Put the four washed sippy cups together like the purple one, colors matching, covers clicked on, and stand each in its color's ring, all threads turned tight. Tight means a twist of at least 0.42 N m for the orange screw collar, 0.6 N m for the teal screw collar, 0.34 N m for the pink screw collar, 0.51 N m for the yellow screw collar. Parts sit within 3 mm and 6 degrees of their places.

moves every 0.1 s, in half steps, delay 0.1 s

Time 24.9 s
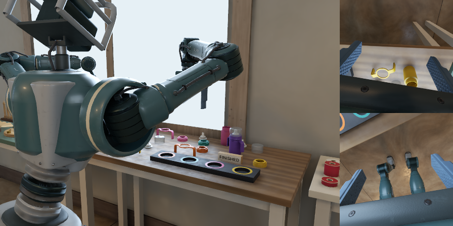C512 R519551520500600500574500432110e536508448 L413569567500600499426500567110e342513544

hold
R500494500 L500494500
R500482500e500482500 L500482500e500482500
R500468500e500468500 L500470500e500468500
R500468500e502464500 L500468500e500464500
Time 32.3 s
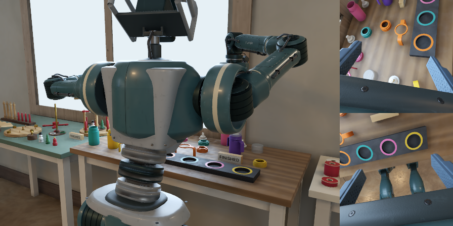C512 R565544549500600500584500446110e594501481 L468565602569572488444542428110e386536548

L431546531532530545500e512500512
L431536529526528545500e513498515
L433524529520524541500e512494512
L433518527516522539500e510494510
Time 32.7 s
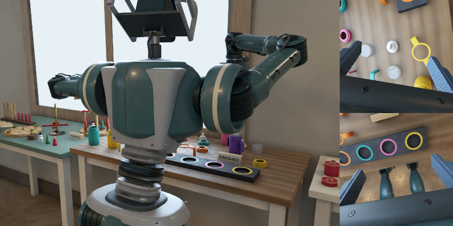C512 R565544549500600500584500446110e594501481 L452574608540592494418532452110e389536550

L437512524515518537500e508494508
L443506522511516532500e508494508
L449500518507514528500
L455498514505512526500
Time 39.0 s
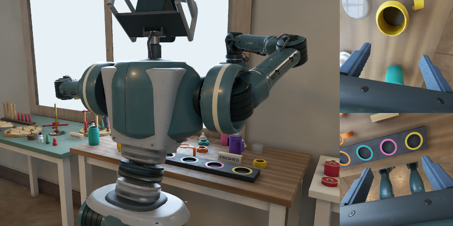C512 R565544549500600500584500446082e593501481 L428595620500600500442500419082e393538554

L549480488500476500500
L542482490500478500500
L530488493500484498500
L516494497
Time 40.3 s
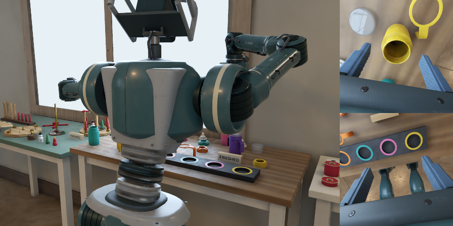C512 R565544549500600500584500446082e593501481 L437604618500600500456500410082e396541556

L500552500
L498528500
hold
hold
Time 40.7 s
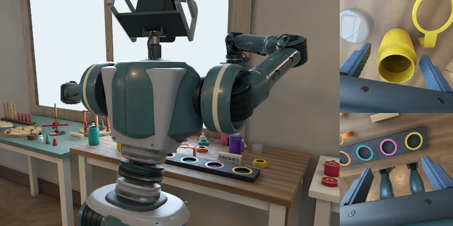C512 R565544549500600500584500446082e593501481 L437611618500600499456500410082e397543556

L500500498500500500470
hold
L500500500
hold
hold
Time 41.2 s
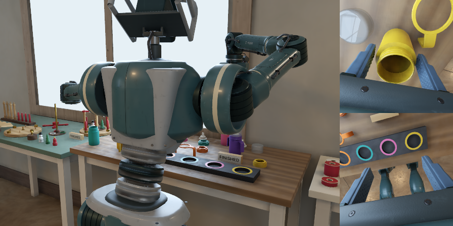C512 R565544549500600500584500446082e593501481 L437611618500600499456500410059e397543556

hold
hold
L500500500500500500493
L500500500500500500504
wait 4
R516512489500502500500 L500474500
R537526475500504500500 L502446498
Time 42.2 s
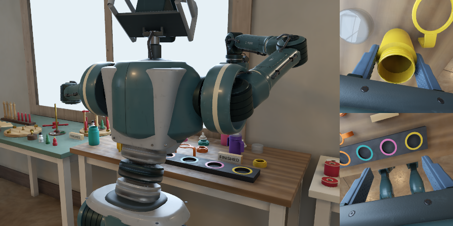C512 R566545548500600500584500446082e595501480 L437609618500600499455500410057e396543556

R560542458500506500500 L512418492
R576552447500506500500 L529410481500498500500
R586558441500506500500 L562438460500496500500e502480504
R588560441500508500500 L592476442500496500500e516494513
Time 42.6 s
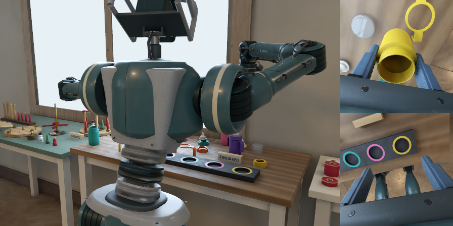C512 R582556537500600500581500442082e606508467 L444593613500600500457500410057e396538556

R588562441500508500500 L607498432500496500500
R586562439500508500500 L607508430498496500500
R586560441500508500500 L605508432498496500500
R586560441498508500500 L607508432498494500500
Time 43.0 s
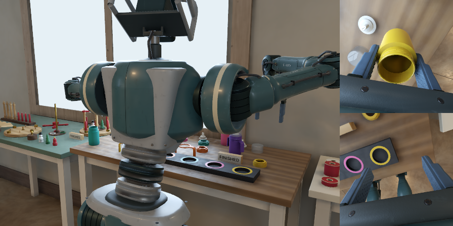C512 R601570524500600500578500437082e614516450 L468594598499600500460500408057e403541561

R584558443500508500500 L607508432
R582556445500508500500e510522440 L607508432500496498500
R566546455500506500500 L607506432500494498500e577512529
R545530470500504498500 L607506432
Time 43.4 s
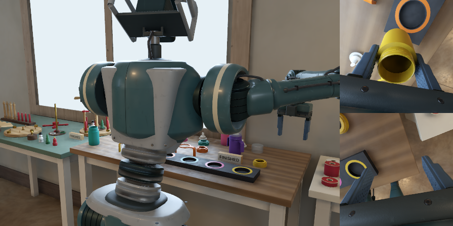C512 R618582512499600500574501433082e617522437 L491595583500600500463500407057e418545567

R523516485 L605506434500496500500
L607508432498494500500
L607508432
L605508432500496498500
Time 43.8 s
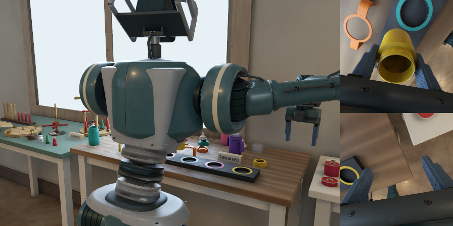C512 R621584510500600500573500432082e617523435 L514597568499600499466499406057e440548571

L607506430500494498500
L607506432
L605506434500496500500
L605508432500494500500
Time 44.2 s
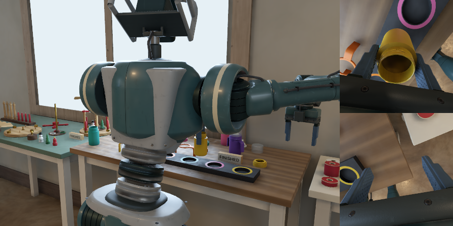C512 R621584510500600500573500432082e617523435 L538598553499600500470499405057e465550567

L605506432500496498500
L605506432500496498500
L605506434500496498500
L599506438500496498500
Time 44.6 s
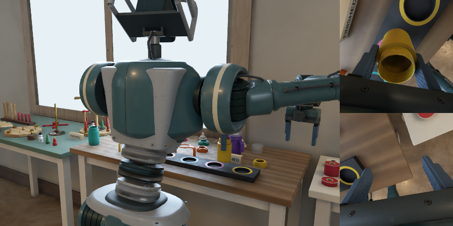C512 R621584510500600500573500432082e617523435 L561600537499600499473499404057e489550555

L578504451
L555504466500498498500
L529502483
L508500496
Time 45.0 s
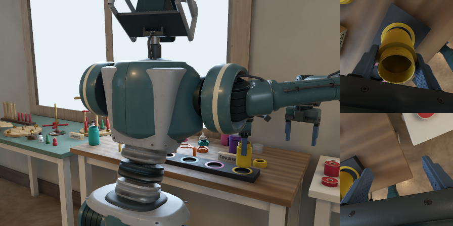C512 R621584510500600500573500432082e617523435 L574601529500600500475499403057e500548544

hold
hold
L492510500
L486518499
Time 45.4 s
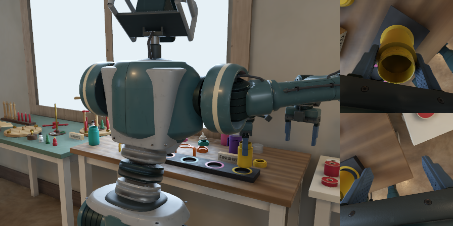C512 R621584510500600500573500432082e617523435 L573602529500600500475500403057e500548545

L490524500
L496526500
L500524500
L500522500502500500500
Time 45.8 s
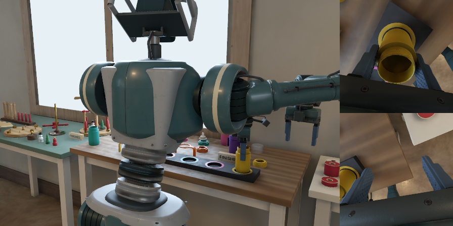C512 R621584510500600500573500432082e617523435 L572606529500600499475499403057e498551545

L500514500
hold
hold
L500498500500500500513
hold
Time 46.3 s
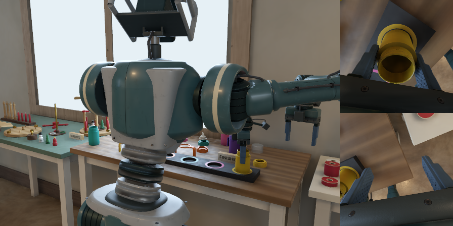C512 R621584510500600500573500432082e617523435 L572609529500600500475500403057e498552545

hold
hold
R498502502 L500496500
R486514509 L500478500
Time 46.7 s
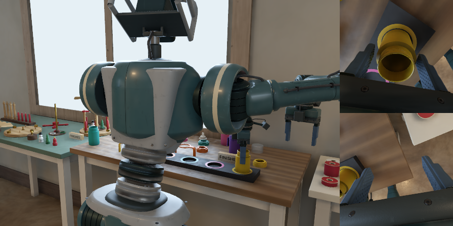C512 R621584510500600500573500432082e617523435 L572609529500600500475500403070e498552545

R471532517 L496456502500500500512
R459558524 L477440513
R455578528 L455438526
R469580519 L428462543498498500500e438500556
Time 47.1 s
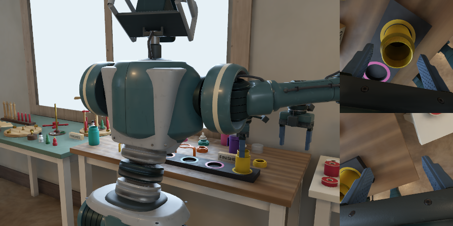C512 R614593514500600500573500432082e617527442 L568598531500600500475500403082e494547551

R486566507 L408490556
R496538502 L397508562
L398512560500498502500
L398514560
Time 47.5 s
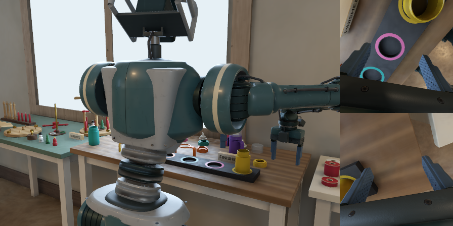C512 R611605516500600500573500432082e617530444 L548596544501600500476500403082e473550564

L397512562
R500498500500500502500 L397512562
L398512560500498502500
L398512560
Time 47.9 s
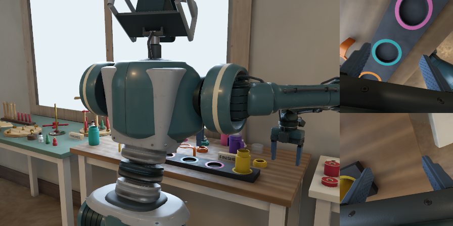C512 R611605516500600500573500432082e617530444 L526598557500600500477500403082e449551570

L400512560
L397512562500498500500
L397512562
L400512560
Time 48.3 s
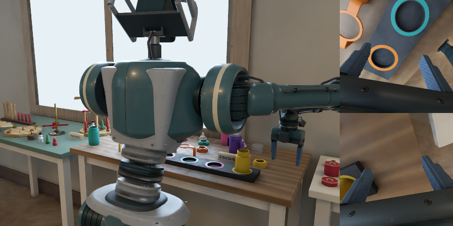C512 R611605516499600500573500432082e617530444 L503601571500600500479500402082e426549568

L399512562
L399510562
L399510562500498500500
L399512562
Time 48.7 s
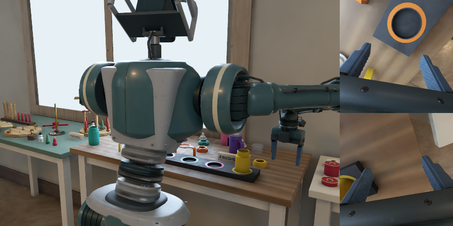C512 R611605516499600500573500432082e617530444 L481603584500600500479500402082e407546562

L397512562502498502500
L402510558
L408510554
L424508545500498500500
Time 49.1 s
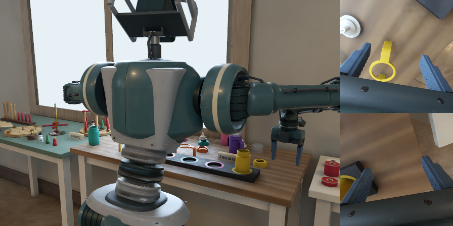C512 R611605516499600500573500432082e617530444 L459606598500600500480500402082e396542556

L449506532
L475502515
L492500504
hold
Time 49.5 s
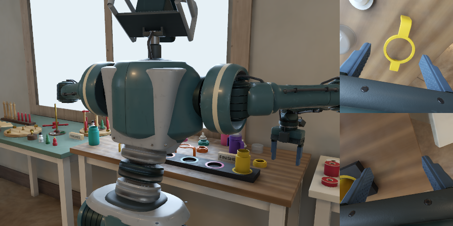C512 R611605516500600500573500432082e617530444 L450607603500600500481500402082e394541554

hold
L498514496
L496526492500498502500
L496532492
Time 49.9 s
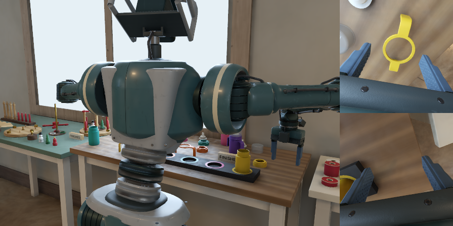C512 R611605516500600500573500432082e617530444 L449610602499600500481500402082e393542554

L500530496
L500518498
hold
hold
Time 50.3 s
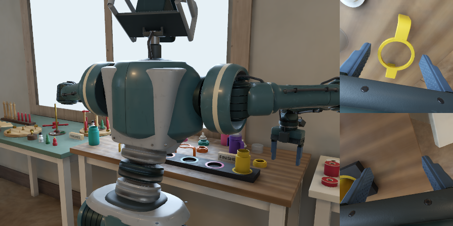C512 R611605516500600500573500432082e617530444 L449614602499600500482500402082e394543554

L500500500500500500471
hold
hold
hold
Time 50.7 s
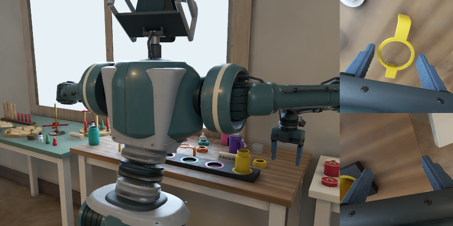C512 R611605516500600500573500432082e617530444 L449614602499600500482500402061e394543554

hold
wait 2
L500498502500500500494
hold
L500500500
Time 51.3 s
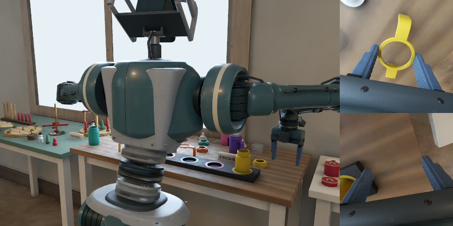C512 R611605516500600500573500432082e617530444 L449614602499600500482500402058e394543554

hold
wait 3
R502472498 L508480494
R508442496 L521458487
R525422485 L551452470500504500500
